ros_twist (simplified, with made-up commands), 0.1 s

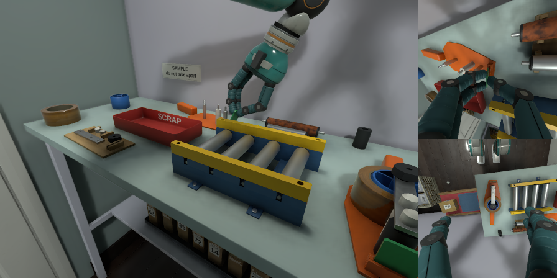R 408 -33 268, 0 0 -100, 0 100 0, 126, tips 0 -75 146, 12 74 147, -12 74 147. L 561 271 56, -9 43 -90, -19 -89 -41, 0, tips 0 7 143, 12 -9 145, -12 -7 146. Base. Camera 165 56 189, 72 55 -42, 61 -79 0

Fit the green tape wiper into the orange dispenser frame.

right_twist: {linear: {x: 0.000, y: 0.000, z: 0.000}, angular: {x: 0.00, y: 0.00, z: 0.00}}
right_gripper: {position: 0.126}
right_thumb: {thumb_x: 0.000, thumb_y: 0.000, thumb_z: 0.000}
right_index: {index_x: 0.000, index_y: 0.000, index_z: 0.000}
right_middle: {middle_x: 0.000, middle_y: 0.000, middle_z: 0.000}
left_twist: {linear: {x: -0.005, y: -0.009, z: -0.002}, angular: {x: 0.00, y: 0.00, z: 0.00}}
left_gripper: {position: 0.000}
left_thumb: {thumb_x: 0.000, thumb_y: 0.000, thumb_z: 0.000}
left_index: {index_x: 0.000, index_y: 0.000, index_z: 0.000}
left_middle: {middle_x: 0.000, middle_y: 0.000, middle_z: 0.000}
cmd_vel: {linear: {x: 0.000, y: 0.000}, angular: {z: 0.00}}
